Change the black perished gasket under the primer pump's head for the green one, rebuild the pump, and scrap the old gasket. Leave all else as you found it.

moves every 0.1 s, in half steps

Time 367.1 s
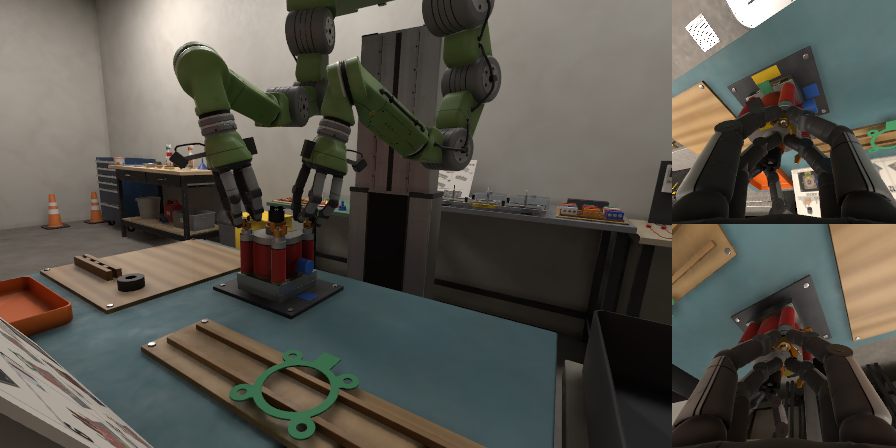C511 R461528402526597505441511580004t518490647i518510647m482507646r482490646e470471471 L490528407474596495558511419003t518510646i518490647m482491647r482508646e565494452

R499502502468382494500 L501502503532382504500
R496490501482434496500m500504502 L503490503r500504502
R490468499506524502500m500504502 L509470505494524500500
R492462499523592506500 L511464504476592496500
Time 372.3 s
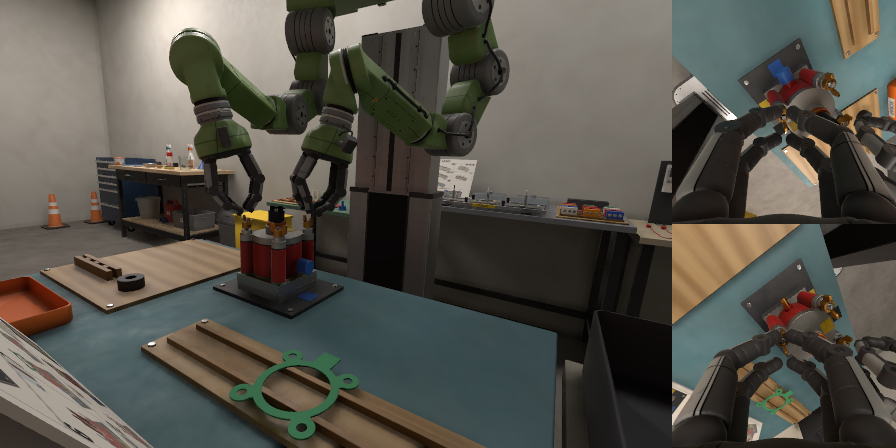C511 R459523401526597505592474530004t518490647i518510647m482510646r482490646e469476470 L491523408475597495408475471003t518510646i518490647m482491647r482510647e567486453

R499500502531618508500e499506497 L502500501470618494500
R501502503532618506500 L500504500470618494500
R507520504530618506500 L496520501468618496500
R511534504528610505500 L491534501470610496500
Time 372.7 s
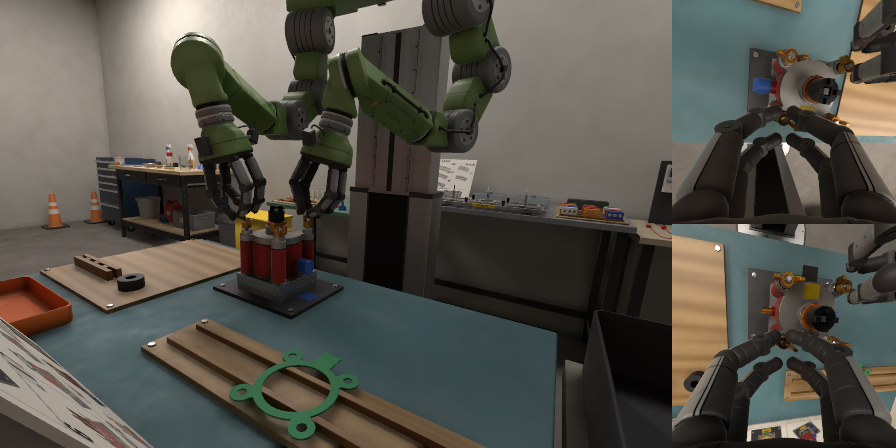C511 R460526402525597505582481445004t518490647i518510647m482510646r482490646e469479470 L490526407475597495419482555003t518510646i518490647m482491647r482510647e568484453

R510528503518570504500 L494526500482570496500
L497510501
R499500502502504501500 L499500502497504501500
L501498503
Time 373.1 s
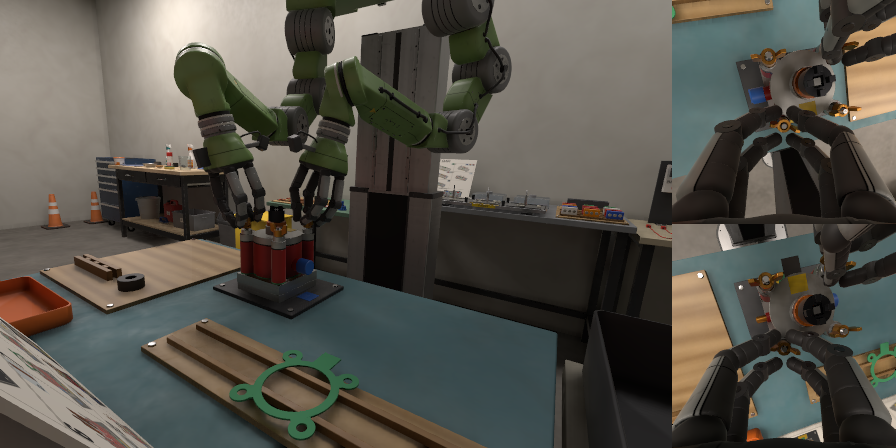C511 R461529402525597506568486428004t518490647i518510647m482510646r482490646e469483470 L489529407474597495432486572003t518510646i518490647m482491647r482510647e568484453

R501498503 L501498503500500500500
hold
hold
R500498500486452498500 L502498501512452502500
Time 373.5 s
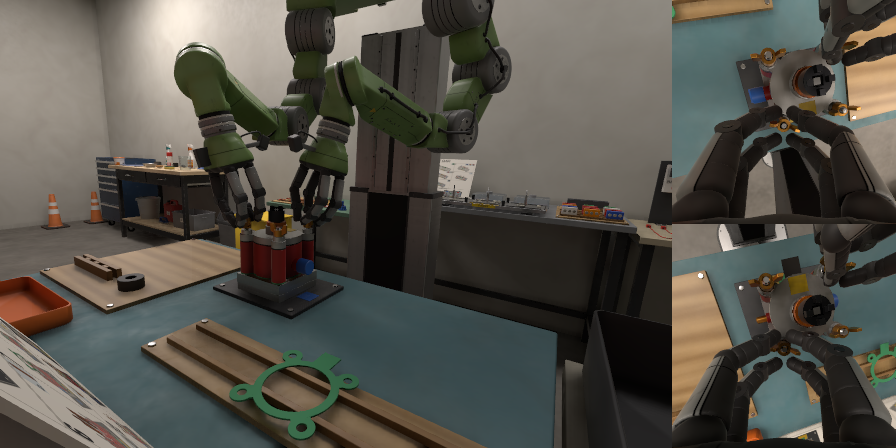C511 R461529402525597505571485431004t518490647i518510647m482510646r482490646e469483470 L490529407475597495430485570003t518510646i518490647m482491647r482510647e568484453

R500498500475404494500 L502498501525404506500
R501500503468384494500 L502500501532384506500
R501500503468382494500 L501500503532382506500
R499500502468382494500e499476502 L499498502530382506500
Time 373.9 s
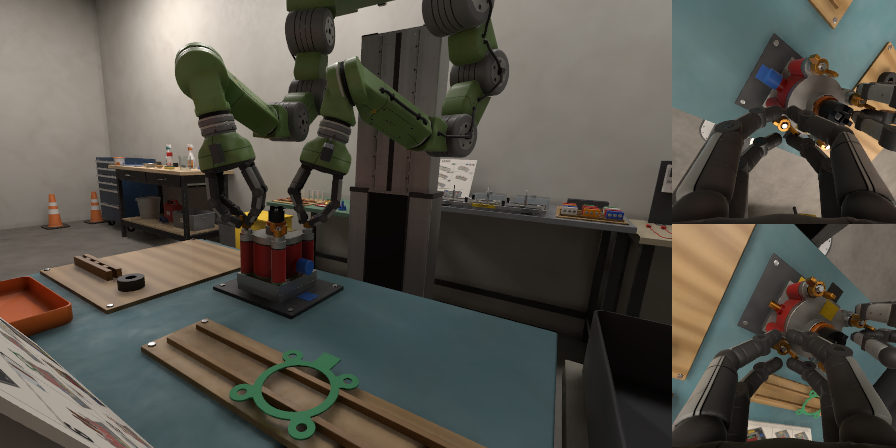C511 R461529401526597505596474510003t519490646i518510647m482510646r482490646e470480471 L490529407474597495404474491003t518510646i518490646m482491647r482510647e567486453

R499500502468382494500 L499498502530382506500
R501498503468382494500 L500498500532380506500
R501498503468382494500 L502500501532380506500
R501498503468382494500 L502498501530382506500
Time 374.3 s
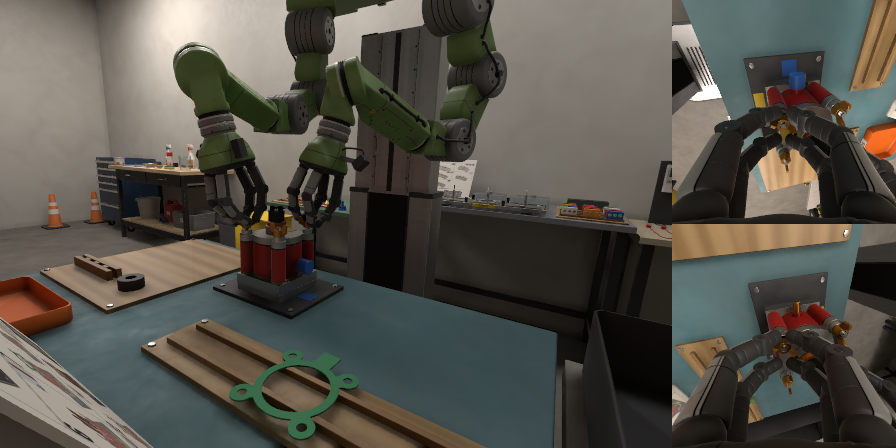C511 R461529401526596505552482584004t519490647i518510647m482510646r482490646e470476471 L490529407474597495448482417003t518510646i518490647m482491647r482510646e567489453

R501500503468382494500 L501498503532382506500
R499500502468382494500 L501500503532382506500
R499500502468382494500m500501501 L502500501532382506500
R499500504468382496500m500502501 L502502501532382506500
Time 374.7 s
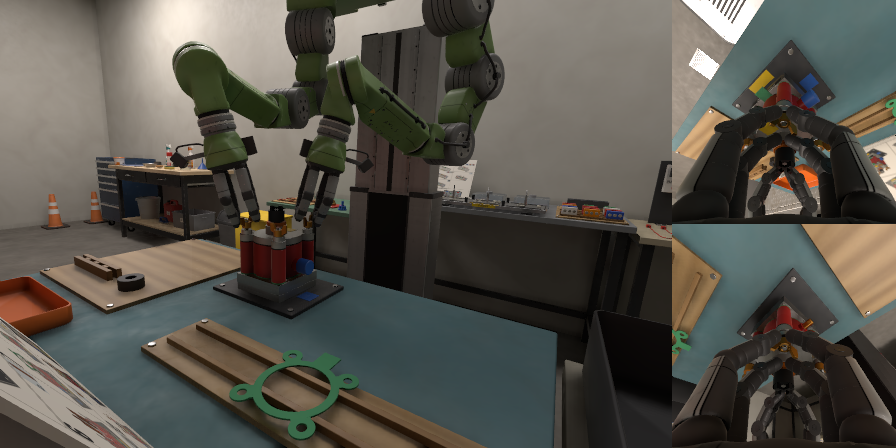C511 R461528401526596505469503595004t518490647i518510647m482508646r482490646e470472471 L490528407474596495530503405003t518510646i518490647m482491647r482508646e566491452

R499502502468382496500 L502502501532382506500
R499502502470382494500m500503502 L501502503532382504500
R497496501472398495500m500504502 L501498503528398505500r500503501
R494478500492478498500m500504502 L507480504506478500500r500503502
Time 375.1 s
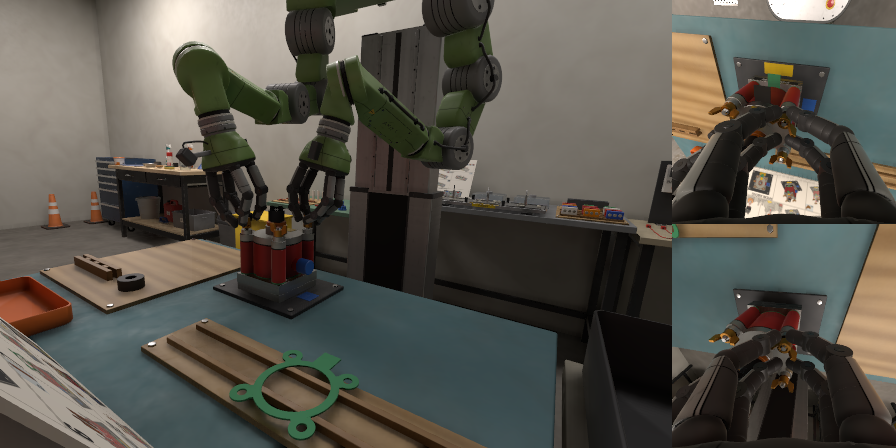C511 R461528402526597505414520547004t518490647i518510647m482510647r482490646e470469471 L490528407475597495585520452003t518510646i518490647m482491647r482509646e565493452

R492464499516564503500 L511464504484564497500r500503501
R494470500529608507500 L509470505472608495500r500502501e503474503
R499488502532618506500m500499499 L505488504468618494500r500499500
R502496501532618506500 L501496503468618494500
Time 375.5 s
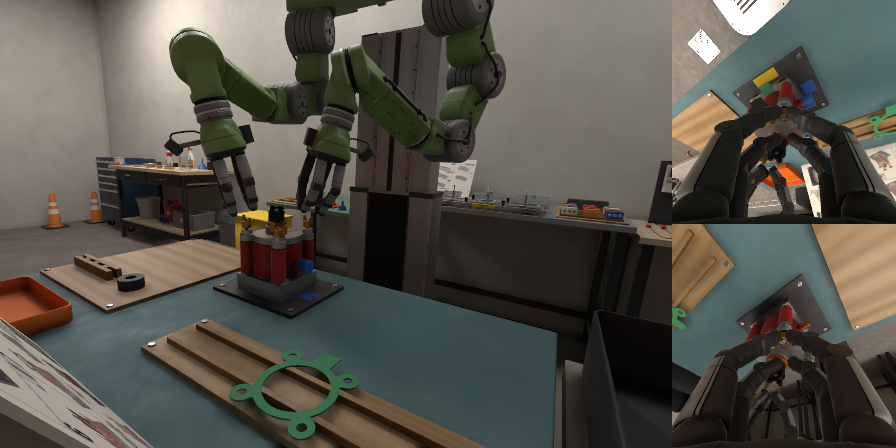C511 R459523401526597505471503596004t518490647i518510647m482511647r482490646e469469471 L491523408475597495528502404003t518510646i518490647m482491647r482511647e566489452

R501498503532618506500 L500498500468618494500
R501500503532618506500 L500500500468618494500r500499499
R500500500532618506500e499512497 L502500501468618494500
R500498500532618506500 L501498503468618494500
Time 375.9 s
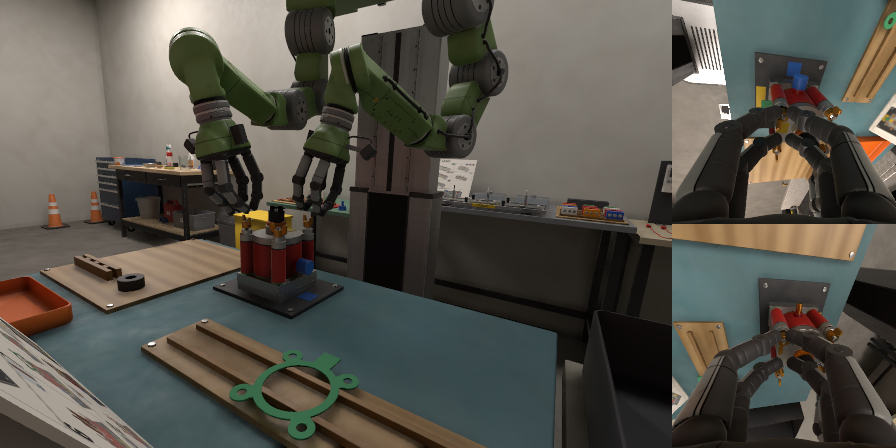C511 R459523401526596505553481582004t518490647i518510647m482510647r482490646e469473470 L491523407475597495446482418003t518510646i518490647m482491647r482510646e567487453

R501498503532618506500 L501500503468618494500
R501498503531618508500 L501500503468618494500
R501500503531618508500 L501498503468618494500
R501500503530618506500e499508497 L499498502470618494500
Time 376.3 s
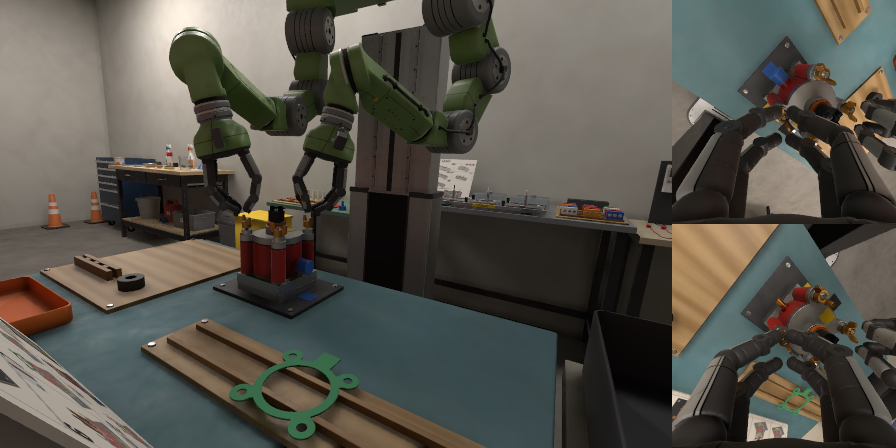C511 R459523401525597505596474508004t518490647i518510647m482510647r482490646e469477469 L491523407475597495404474492003t518510646i518490647m482491647r482510646e568484453

R502502501530618506500e500500500 L499502502470618494500
R508520502532618506500 L496520501468618494500
R511534504530610506500 L492536499470610494500
R509528505518570504500 L494528500482570498500
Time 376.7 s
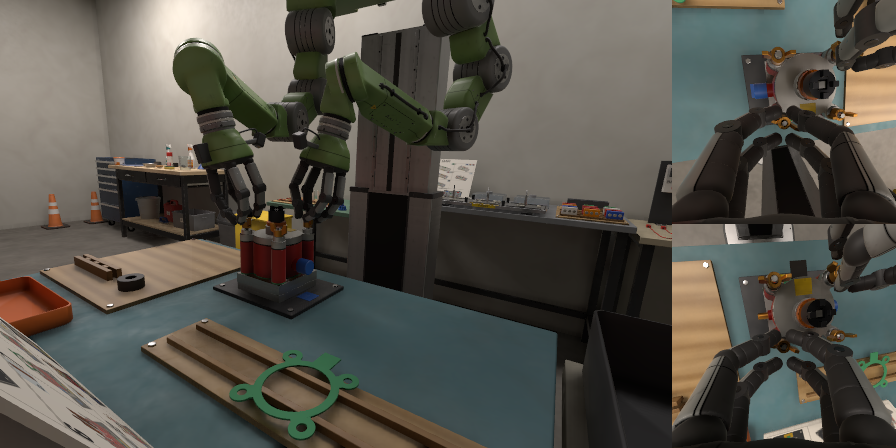C511 R461528401526597505572485432004t518490647i518510647m482510647r482490646e469480470 L490528407475597495429485568003t518510646i518490647m482491647r482510646e568483453

R503510503506526502500 L497510501494528500500
hold
hold
hold
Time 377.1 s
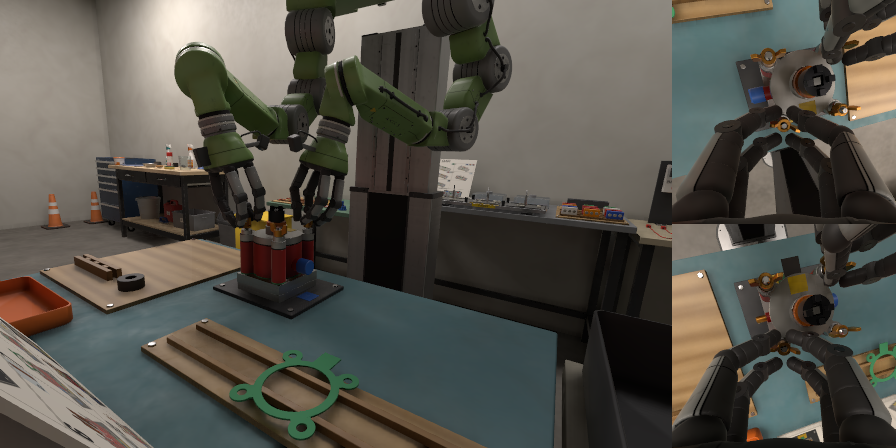C511 R461529402525597505568486428004t518490647i518510647m482510647r482490646e470482470 L490529407475597495432486572003t518510646i518490647m482491647r482510646e568483453

hold
R500498500488452498500 L502498501511452504500
R500498500475404494500 L502498501523404506500
R502498501469384492500 L501498503530382506500
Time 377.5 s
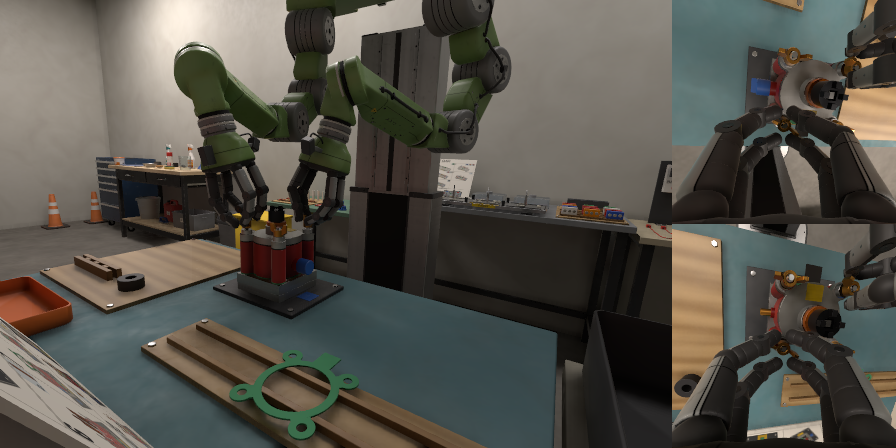C511 R461528401526596505591477467004t519490647i518510647m482510647r482490646e469480470 L490528407474596495409478535003t518510646i518490646m482491647r482510646e568484453

R499498502468384494500 L499498502532382506500
R499500502468382496500 L499498502532382506500e497504497
R500500500468382494500m500499500 L500500500532382506500
R501500503468382494500 L500498500532382506500
